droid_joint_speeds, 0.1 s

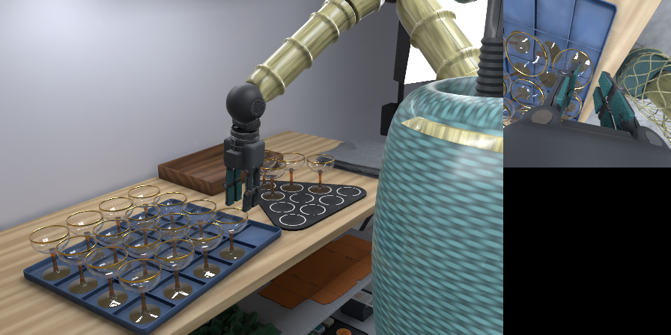R joints 134 23 52 124 -68 -56 -17, 578 -2 159, 10 0 -99, -98 -15 -10, 36. Torso joints 565. Camera -215 770 631, 66 -67 -34, -72 -69 -3

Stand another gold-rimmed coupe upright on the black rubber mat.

[-0.01, -0.01, -0.01, 0.00, -0.01, 0.02, 0.01, 0.68, 0.000]
